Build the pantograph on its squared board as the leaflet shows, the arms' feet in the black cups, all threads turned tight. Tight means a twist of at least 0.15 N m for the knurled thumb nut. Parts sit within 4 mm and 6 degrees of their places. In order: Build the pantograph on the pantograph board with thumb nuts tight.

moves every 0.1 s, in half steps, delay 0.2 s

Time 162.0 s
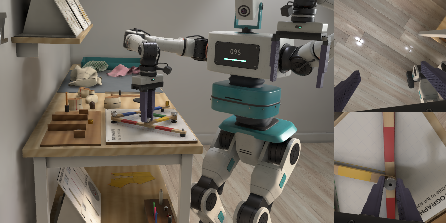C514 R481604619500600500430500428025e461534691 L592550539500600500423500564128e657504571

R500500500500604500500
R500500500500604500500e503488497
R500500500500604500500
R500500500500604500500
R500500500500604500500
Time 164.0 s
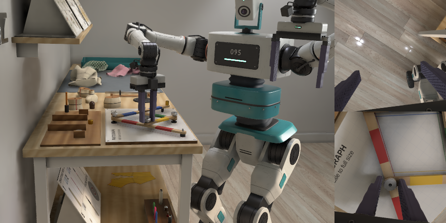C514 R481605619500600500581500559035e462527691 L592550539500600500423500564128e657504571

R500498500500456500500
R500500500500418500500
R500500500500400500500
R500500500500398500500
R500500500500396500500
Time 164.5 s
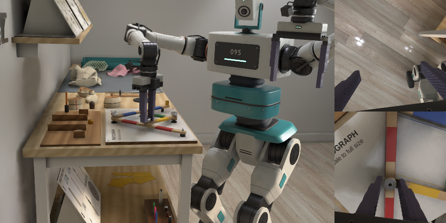C514 R481604619500600500550500587035e462528691 L592550539500600500423500564128e657504571

R500500500500396500500e500500500
R500500500500396500500
R500500500499396499500
R500500500499396499500
R500502500500396500500
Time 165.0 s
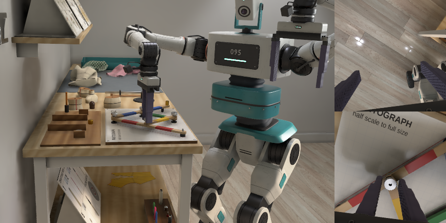C514 R481604619500600500456500590035e461529691 L592550539500600500423500564128e657504571

R500500500500396500500
R500500500500396500500e500500500
R500500500500396500500
R501500499500396500500
R500500500500398500500
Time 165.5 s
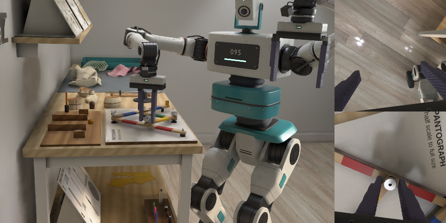C514 R481604619500600500401500513035e461531691 L592550539500600500423500564128e657504571

R500500500500398500500
R500500500500396500500
R500500500500396500500e500500500
R500500500500396500500
R500500500500396500500
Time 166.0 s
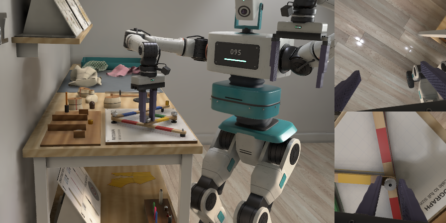C514 R481604619500600500434500425035e461533691 L592550539500600500423500564128e657504571

R500500500500396500500
R500500500500396500500
R500500500500396500500e500500500
R500500500500396500500
R500500500500396500500
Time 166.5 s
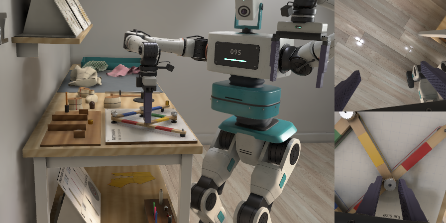C514 R481604619500600500526500403035e460535691 L592550539500600500423500564128e657504571

R500500500501398501500
R499500501501398501500
R500500500500404500500
R500500500500440500500
R500500500500478500500
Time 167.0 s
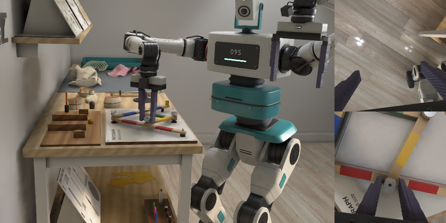C514 R481604619500600500594500467035e460536691 L592550539500600500423500564128e657504571

hold
R500500500500500500465
hold
hold
hold
hold
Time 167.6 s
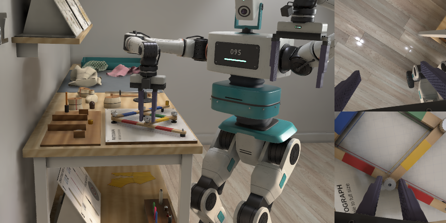C514 R481604619500600500599500485035e460536691 L592550539500600500423500564128e657504571

hold
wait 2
R500500500500544500500e501490499
R500500500500588500500
R500500500500602500500
R500500500500604500500
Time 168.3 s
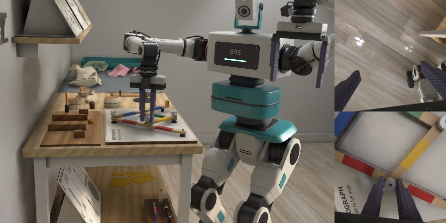C514 R481604619500600500596500472025e460535691 L592550539500600500423500564128e657504571

R500500500500604500500
R500502500500604500500e501490499
R500502500500604500500
R500502500500604500500
R500502500500604500500
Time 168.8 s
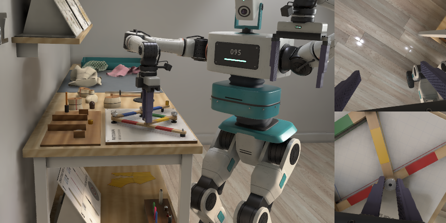C514 R481604619500600500530500405025e461534691 L592550539500600500423500564128e657504571

R500502500500604500500
R500502500500604500500
R500502500500604500500e500494503
R500502500500602500500
R500502500500602500500
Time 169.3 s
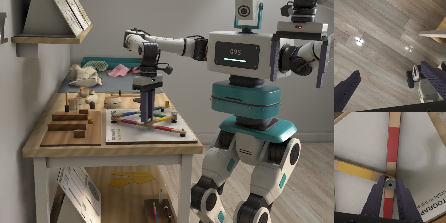C514 R481604619500600500438500422025e461534691 L592550539500600500423500564128e657504571

R500502500500604500500
R500502500500604500500e501488501
R501502501500604500500
R501502501500604500500
R501502501500604500500
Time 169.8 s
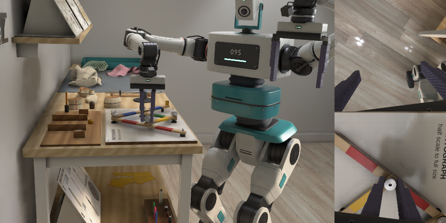C514 R481604619500600500400500508025e461532691 L592550539500600500423500564128e657504571

R501502501500604500500
R501502501500604500500
R501502501500604500500e503488497
R501502501500604500500
R501502501500604500500
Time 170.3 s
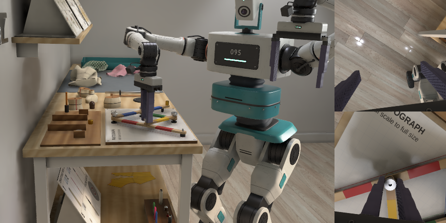C514 R481604619500600500451500587025e461530691 L592550539500600500423500564128e657504571

R501502501500602500500
R500502500500602500500
R500502500500604500500
R500502500500598500510
R500502500500560500500
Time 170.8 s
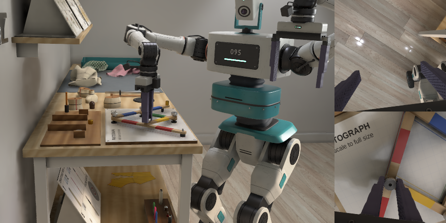C514 R481605619500600500545500589025e461528691 L592550539500600500423500564128e657504571

R500502500500522500500
hold
R501500499500492500500
R501498499500454500500e501496499
R500498500500416500500
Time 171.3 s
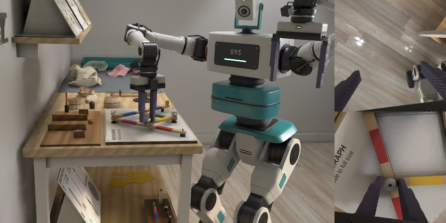C514 R481605619500600500581500559035e462528691 L592550539500600500423500564128e657504571

R500500500500400500500
R499500501500398500500
R499500501500396500500
R500500500500396500500e499504501
R501500499500396500500
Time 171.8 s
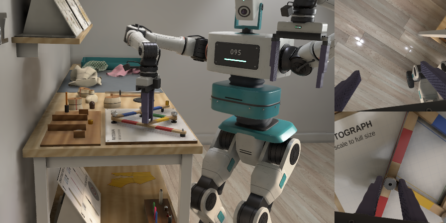C514 R481605619500600500523500597035e461529691 L592550539500600500423500564128e657504571

R500500500500396500500
R500502500500396500500
R500500500500396500500
R500500500500396500500e500502500
R500500500500396500500
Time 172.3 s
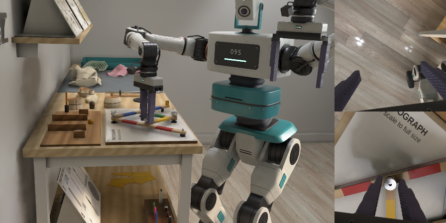C514 R481605619500600500431500573035e461531691 L592550539500600500423500564128e657504571

R500500500500396500500
R500500500500396500500
R500500500500396500500
R500500500500398500500e500500500
R500500500500398500500
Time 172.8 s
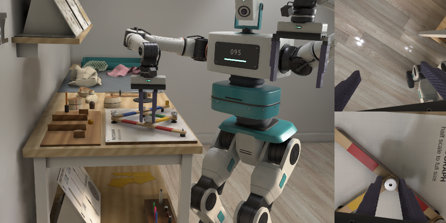C514 R481605619500600500401500483035e461533691 L592550539500600500423500564128e657504571

R500500500500396500500
R500500500501396499500
R499500499501396499500
R500500500500396500500e500500500
R500500500500396500500
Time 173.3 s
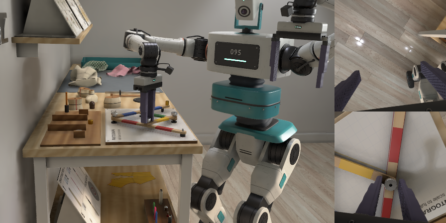C514 R481605619500600500459500409035e461534691 L592550539500600500423500564128e657504571

R500500500500396500500
R500500500500396500500
R500500500500396500500
R500500500500396500500e500500500
R500500500500396500500
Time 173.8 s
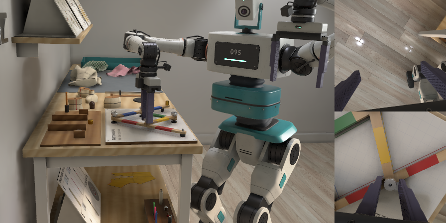C514 R481605619500600500553500415035e460535691 L592550539500600500423500564128e657504571

R500500500500404500500
R500502500500440500500
hold
hold
R500500500500500500465
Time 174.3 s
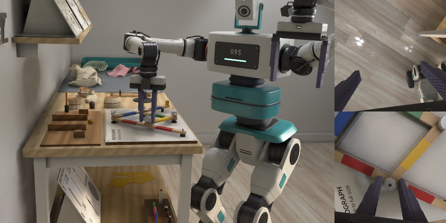C514 R481605619500600500599500484035e460536691 L592550539500600500423500564128e657504571

hold
hold
hold
hold
hold
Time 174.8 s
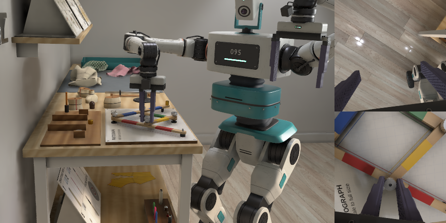C514 R481605619500600500599500485025e460536691 L592550539500600500423500564128e657504571

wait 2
R500500500500544500500
R500500500500588500500
R500500500500604500500e501490499
R500500500500606500500
R500500500500606500500
R501500501500604500500
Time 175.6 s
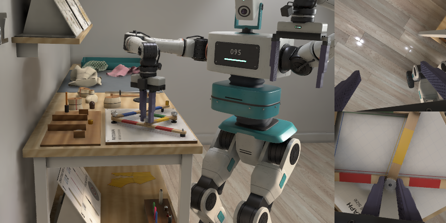C514 R481605619500600500578500438025e460535691 L592550539500600500423500564128e657504571

R501500501500604500500
R500500500500606500500e501492499
R500500500500606500500
R500500500500606500500
R500500500500604500500
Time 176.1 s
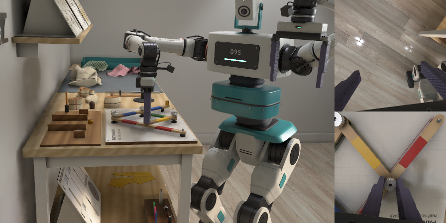C514 R481605619500600500490500400025e461534691 L592550539500600500423500564128e657504571

R500500500500604500500
R500500500500606500500e501490499
R500500500500606500500
R500500500500604500500
R500500500500604500500
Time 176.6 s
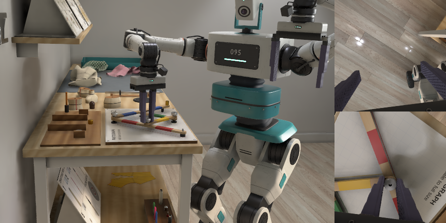C514 R481605619500600500411500454025e461533691 L592550539500600500423500564128e657504571

R500500500500606500500e501490501
R500500500500606500500
R500500500500606500500
R500500500500604500500
R500500500500604500500
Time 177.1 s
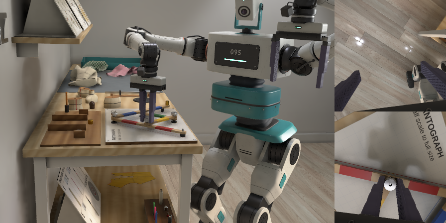C514 R481605619500600500413500549025e461531691 L592550539500600500423500564128e657504571

R500500500500606500500e501488501
R500500500500606500500
R501500501500606500500
R501500501500606500500
R500500500500604500500
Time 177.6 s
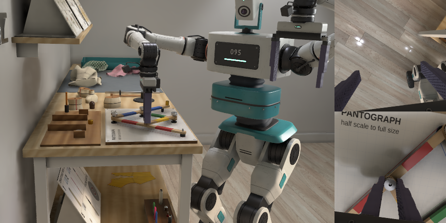C514 R481605619500600500493500600025e461529691 L592550539500600500423500564128e657504571

R499500501500588500500
R500500500500564500500
R501500501500536500500
hold
hold
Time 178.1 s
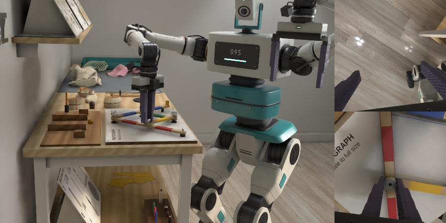C514 R481605619500600500569500572023e461528691 L592550539500600500423500564128e657504571

hold
R500500503501502499511
hold
hold
hold
R500500500
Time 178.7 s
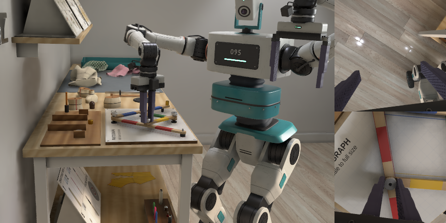C514 R481605619500600500573500569023e461528691 L592550539500600500423500564128e657504571

hold
hold
hold
R500476500499500501503
R494456497499494501500
R468462490493468505500e501484514
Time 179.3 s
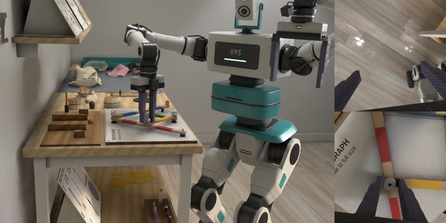C514 R481605619500600500573500568034e461528691 L592550539500600500423500564128e657504571

R440482483488442508500e495496526
R427496479485430511500
R425502478485428513500
R425504478485428516500
R425504478485428519500
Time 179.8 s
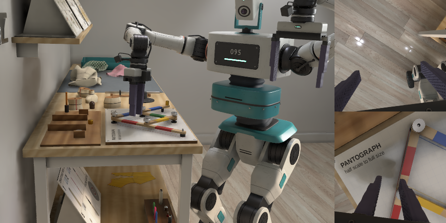C514 R468598615496599490538511592037e461527696 L592550539500600500423500564128e657504571

R425506478488428522500
R425504478488430525500
R425504478490430526500
R425504478490430529500
R427504479491432530500e498512511
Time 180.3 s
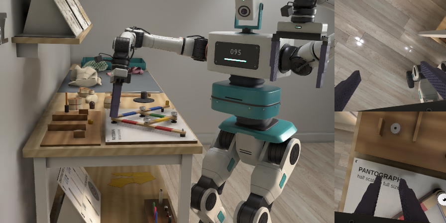C514 R448599609490596473469523592037e459532701 L592550539500600500423500564128e657504571

R426504481491432533500e497510506
R427506479492434536500
R431508480494438536500
R447514484496452529500
R464520489495470520500
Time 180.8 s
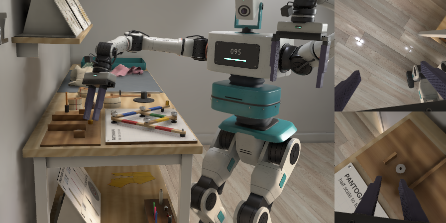C514 R428601603485590458416510553037e458536703 L592550539500600500423500564128e657504571

R483514495498486511500
hold
hold
R497510494500500500500
R495520487
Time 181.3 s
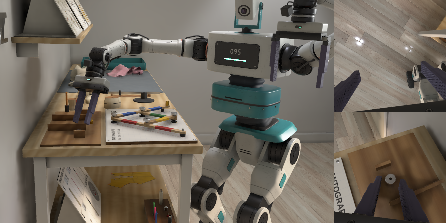C514 R421604601482587453406500535037e458539703 L592550539500600500423500564128e657504571

R495524485
R494522486
R495524487
R497522489
R498512493
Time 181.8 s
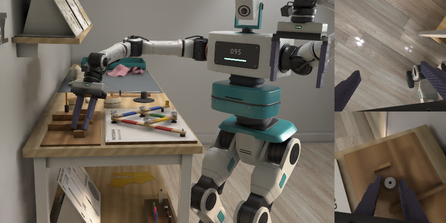C514 R420609598483587453406500535037e459542699 L592550539500600500423500564128e657504571

hold
hold
R500500500500500500463
hold
hold
hold
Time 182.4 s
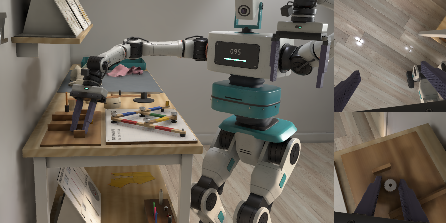C514 R419611597482587453406500535037e459543697 L592550539500600500423500564128e657504571

hold
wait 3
R516488501500494500500
R537478501500486500500
R566476499500472500500
R593484499500456500500
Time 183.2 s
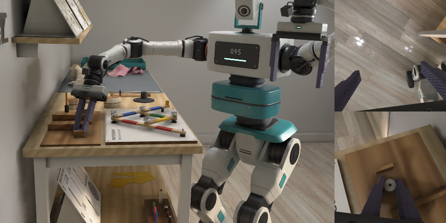C514 R422610597484587453405500532024e459543698 L592550539500600500423500564128e657504571

R612488499501448499500
R620488499500444497500
R625488500500442497500e500496506 Le499500501
R623488502501442499500
R623486502500442500500
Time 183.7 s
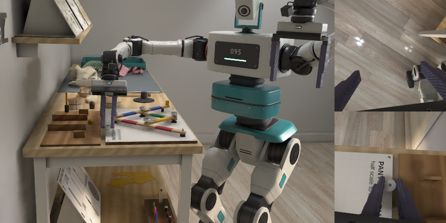C514 R450605597505587450401500489024e458542704 L592550539500600500423500564128e657504571

R625488503501440499500
R623488505501442499500
R623488505501442499500
R621488505500442497500
R618488505500444497500
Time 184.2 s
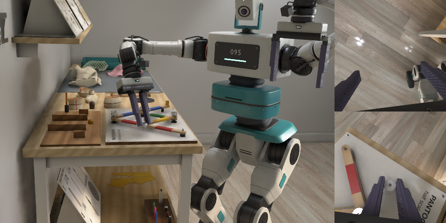C514 R483602598530587461421500439024e458542700 L592550539500600500423500564128e657504571

R611490507500446500500e512494449
R599494507500452500500
R570504504500466500500
R541514502501480499500
R518512501
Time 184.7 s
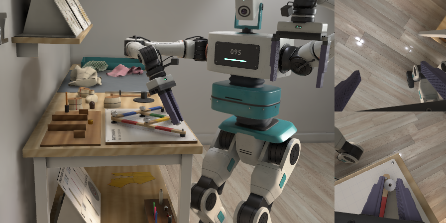C514 R513599600545587480459500409024e461541687 L592550539500600500423500564128e657504571

hold
hold
hold
R500504500499500501500
R500508500
R500512500
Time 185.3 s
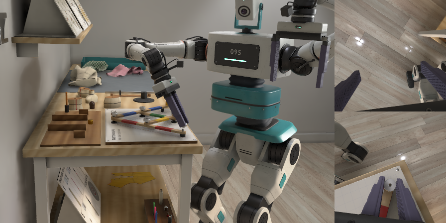C514 R516601600547587483465500406024e462543683 L592550539500600500423500564128e657504571

R500512500
R500510500
R500512500
hold
hold
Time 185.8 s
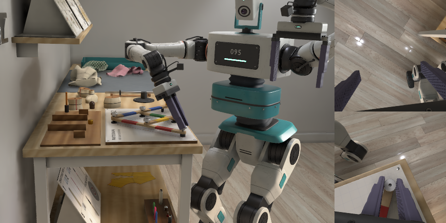C514 R516604600546587482465500406024e462544683 L592550539500600500423500564128e657504571

R500502500500500500510
hold
hold
hold
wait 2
R500498500499496501500
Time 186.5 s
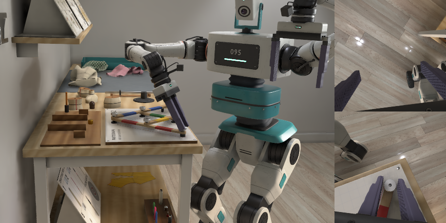C514 R516605600546587482465500406034e462544683 L592550539500600500423500564128e657504571

R500500500495480517500
R497500500493464531500
R497500500495454538500
R496502502496450540500
R496504502500448538500
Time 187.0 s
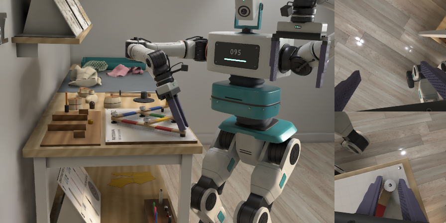C514 R516605600538591486479493402034e464542680 L592550539500600500423500564128e657504571

R497502503502448537500
R496502502506450535500
R497504500507454531466e535470453
R497502500505472518500
hold
